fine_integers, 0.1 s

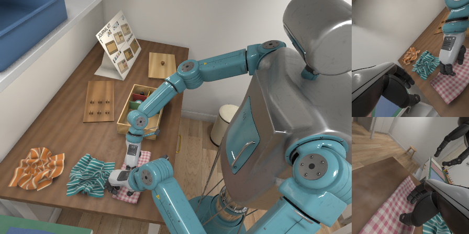R 480 8 30, 1 -2 -100, 6 100 -2, 38, tips 15 20 125, 21 73 126, 4 74 126. L 481 165 153, 0 0 -100, -98 19 0, 28, tips 15 -25 125, 21 -68 125, 4 -68 125. Base. Camera 377 501 853, -4 -72 -70, -99 -8 14
48036,843,2989,973,31324,-323,3839,1470,2018,12473,2105,7336,12569,426,7377,12580,48103,16530,15337,20003,-24192,-3,2776,1495,-2541,12450,2096,-6815,12507,382,-6819,12533,0,0,0

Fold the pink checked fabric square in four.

48036,843,2489,973,31321,-319,3864,1480,1992,12475,2101,7369,12566,428,7382,12576,48106,16531,15339,20003,-24192,-1,2822,1513,-2494,12451,2093,-6821,12505,385,-6825,12530,-1,-1,0
